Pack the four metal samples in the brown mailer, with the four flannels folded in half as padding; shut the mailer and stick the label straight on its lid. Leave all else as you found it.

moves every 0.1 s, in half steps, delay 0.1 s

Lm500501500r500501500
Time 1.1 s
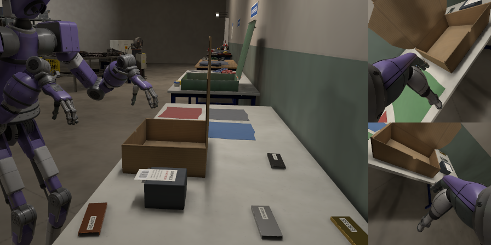C514 R385576549500600500587500450096t515488623i521606624m504606625r487607622e315582545 L452575621500600500413500550096t515512623i521394624m504394625r487393622e385567677

R504498496t500506501i500494501m500494500r500494500 L495498490t500494501i500506501m500506500r500506500
R507496487498500498500t500511501i500489501m500488500r500488500 L488496477498500498500t500489501i500511501m500512500r500512500
R510492479498500496500t500511501i500488501m500488500r500488500 L479492460498500496500t500489501i500512501m500512500r500512500
R514488471498500494500t500512500i500488500m500488500r500488500 L472490444498500494500t500488500i500512500m500512500r500512500
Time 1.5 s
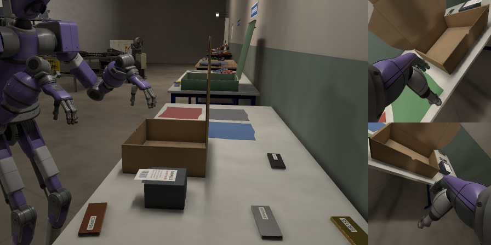C514 R387575547501600499586498450083t515498624i521595626m504596625r488596622e316581543 L449574616501600499414502550083t515502624i521405626m504404625r488404622e385568674

R517488467498500494500t500512500i500489500m500488500r500488500 L469488438498500494500t500488500i500511500m500512500r500512500
R519488466496500494500t500512500i500489500m500488500r500488500e506492471 L467488436496500494500t500488500i500511500m500512500r500512500
R517488467496500494500t500511500i500490500m500489500r500489500e505488456 L469488438496500494500t500493500i500506500m500508500r500507500
R517488467497500492500t500511500i500495500m500498500r500495500e505488456 L469488436496500494500t500489500i500505500m500502500r500505500
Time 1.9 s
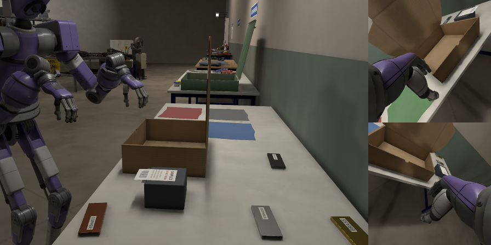C514 R390572540505600497586494450059t515510624i521583626m504583625r488583622e317580540 L443572605506600497414506550059t515490624i521417626m504417625r488417622e386570669

R517488467497500492500t500501500i500499500m500498500e504492470 L467488434496500494500t500499500i500502500m500502500
R517486467498500494500t500499500i500499500m500499500r500498500e504492480 L467488436498500494500t500497500i500504500m500504500r500504500
R517486467496500494500t501512498i500490499m500493499 L467488438498502494500t500491499i500507499m500505499
R517488467496500494500t500501500i500498500m500497500 L467490438496502494500t502476495i500514498m500508498
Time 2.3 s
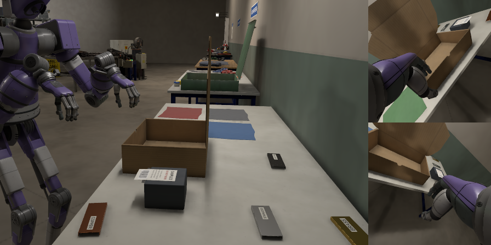C514 R395569532510599494586488450047t515516624i521577625m504579625r488579622e319577531 L435569589511599494414512550047t515484624i521422625m504422625r488421622e388573656

R518490469498500494500t500509499i500495499m500497499 L469490438496500496500t500496500i500503500m500502500
R516490473498500494500t499494500i500504500m500501500 L472490444498500496500t499508501i500496501m500499501
R512492477498500494500t500496500 L476492456498500496500t499514502
R509492481498500496500 L483494467498500496500
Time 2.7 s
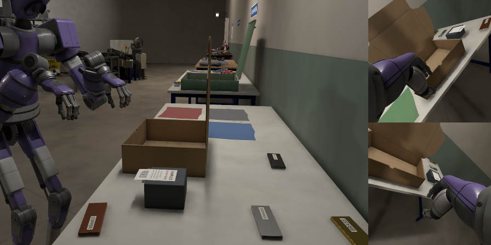C514 R398567526514599492585484451041t515520624i521575625m504577625r488578622e319576529 L430567578514599492415516550040t515479624i521425625m504424625r488422622e388574648

R505496490 L490496481m500499500
L497498492
hold
hold
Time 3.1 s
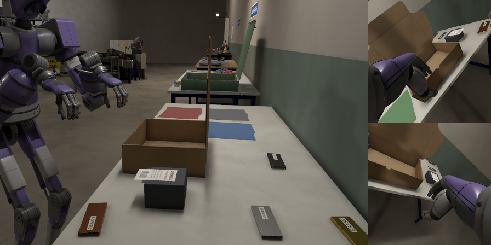C514 R399567524515599492585483451046t515516624i521577625m504577625r488578622e319576528 L428566574515598491415517549046t515484624i521423626m504422625r488422622e388575643

hold
B501502502
B503506505
B505511508
B506515511
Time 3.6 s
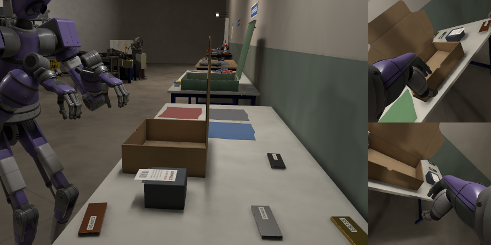C514 R402567527515599492586483452046t515516624i521577625m504577625r488578622e323576529 L431566577515598492414517548046t515484624i521423626m504422625r488422622e390575646

B508518515
B510521517
B511525520
R502500500 B512529522
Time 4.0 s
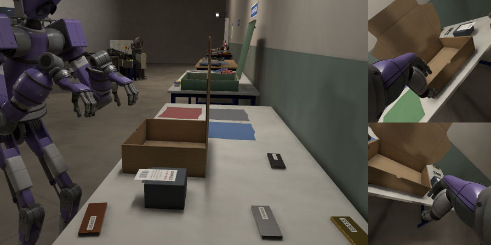C514 R414567537515599493588483456046t515516624i521577625m504577625r488578622e335576536 L440566589516599493412517544046t515484624i521423626m504422625r488422622e395575656

B513531525
L500500502 B514533526
B515535527
B516537529
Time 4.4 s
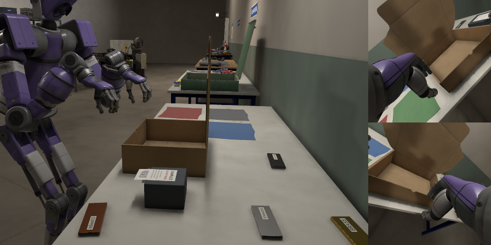C514 R432567555516599494591483463046t515516624i521577625m504577625r488578622e353576547 L453566608516599494409517537046t515484624i521423626m504422625r488422622e404575672

B516537530
B516538531
B516538530
B516538530
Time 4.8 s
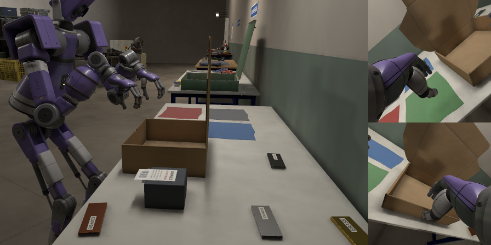C514 R448567574516599495594483471046t515516624i521577625m504577625r488578622e367576558 L465567629516599495406517529046t515484624i521423626m504422625r488422622e410575686

B516538530
B516535528
B515533526
B514532526
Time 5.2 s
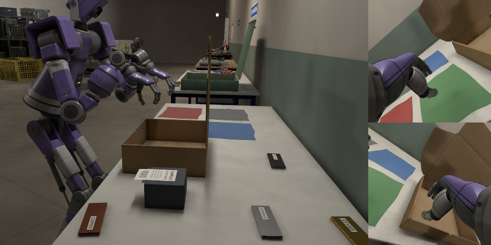C514 R466567599517599497597483480046t515516624i521577625m504577625r488578622e390576577 L478567656517599497403517520046t515484624i521423626m504422625r488422622e418575709

B512530523
B512527521
B510523519
B509520517
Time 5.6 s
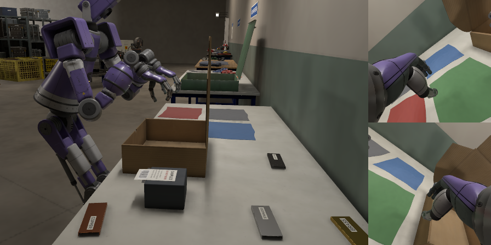C514 R476567616517599497598483486046t515516624i521577625m504577625r488578622e399576588 L484567673517599497402517514046t515484624i521423626m504422625r488422622e420575720

B507516513
B506513509
B504509507
B502504504
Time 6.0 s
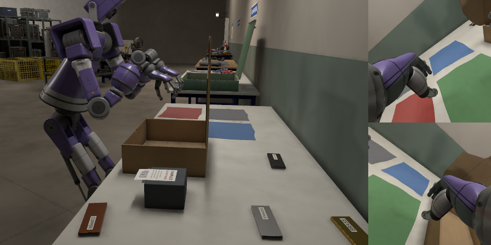C514 R482567627517599498598483490046t515516624i521577625m504577625r488578622e407576597 L487567684517599498402517510046t515484624i521423626m504422625r488422622e422575731

hold
hold
hold
hold
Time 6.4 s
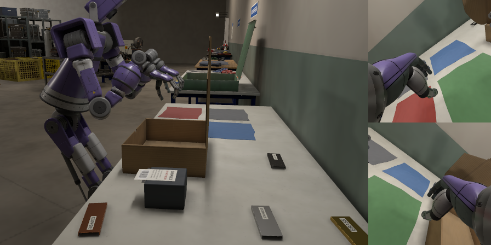C514 R482567627517599498598483490046t515516624i521577625m504577625r488578622e408576597 L487567684517599498402517510046t515484624i521423626m504422625r488422622e422575731

R502518500500500502500 L502518500500500502500
R504540498500500504500 L504540500500500504500
R508560497501500508500 L506560498501500508500
R510570497501500508500 L508572497501500508500
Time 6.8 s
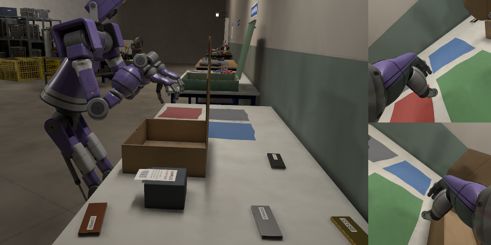C514 R482574626513599499599486490046t515516624i521577625m504577625r488578622e404577597 L488574684514599499401514510046t515484624i521423626m504422625r488422622e418576732

R510576497501500508500 L510576497501500508500
R510580497501500510500 L508578499501500510500
R510580497501500510500 L508578499501500510500
R510576497501500508500 L508576497501500508500
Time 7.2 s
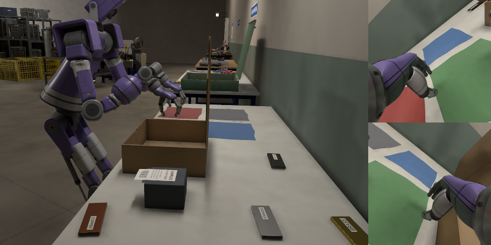C514 R484589626507600499599493490046t515516624i521577625m504577625r488578622e399578597 L490589684507600499401507510046t515484624i521423626m504422625r488422622e414577732

R508572499501500508500 L508574497501500508500
R506564500502500506500 L508564499500500506500
R506550500502500504500 L506550500500500506500
R504534498500502504500 L502536500
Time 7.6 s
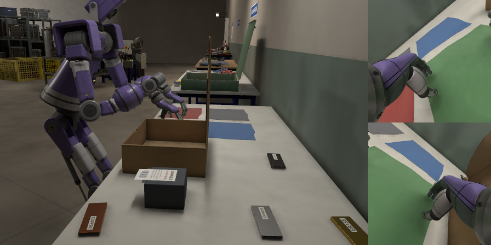C514 R486605626501600500600499490046t515516624i521577625m504577625r488578622e396579598 L491605683500600500400500510046t515484624i521423626m504422625r488422622e411579732

R502518498 L502518500
R502506500500500500500
R500500500
hold
